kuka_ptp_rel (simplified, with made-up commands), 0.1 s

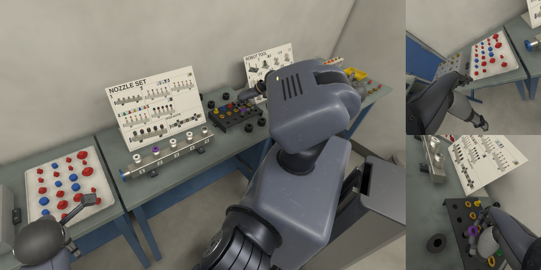R joints 89 112 -96 115 99 -49 -20, 371 -491 78, 0 0 -100, 95 32 0, 11, tips 17 28 106, 17 65 108, 6 44 66, -10 40 59, -21 40 54. L joints 23 65 4 121 63 -93 26, 471 389 168, 0 0 -100, -100 0 0, 96, tips 15 12 123, 21 -106 124, 4 -106 125, -13 -107 122, -28 -104 102. Torso joints 645. Base. Camera 56 359 761, 39 -60 -70, -83 -56 1

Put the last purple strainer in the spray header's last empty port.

R: PTP_REL {A1 0.43, A2 -0.95, A3 2.29, A4 1.88, A5 -1.24, A6 -2.03, A7 3.95}
R: GRIP(0.0)
R: SET_little({little_x -0.2, little_y 0.4, little_z -1.0})
L: PTP_REL {A1 0.20, A2 0.01, A3 -0.13, A4 -0.03, A5 0.03, A6 -0.07, A7 0.03}
